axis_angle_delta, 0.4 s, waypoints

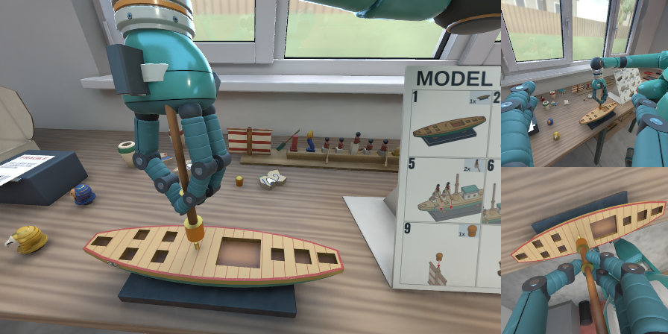R 365 -17 152, -26 5 -96, -62 -78 12, 0, tips 0 -10 144, 12 9 145, -12 4 145. L 278 354 433, 50 -86 -11, -86 -51 -1, 126, tips 0 75 145, 12 -74 147, -12 -74 147. Base. Head -20 33. Camera 192 -30 291, 79 -29 -55, -34 -94 0

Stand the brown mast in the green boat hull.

right position: 0.2 0.2 -1.1; rotation: -0.57 -0.76 -0.32 1.7; thumb: 0.0 0.4 -0.2; index: 0.0 -0.4 -0.2; middle: 0.0 -0.3 -0.2
left position: 0.0 0.0 0.0; rotation: 0.82 0.54 -0.21 0.2
base: 0.0 0.0 0.0
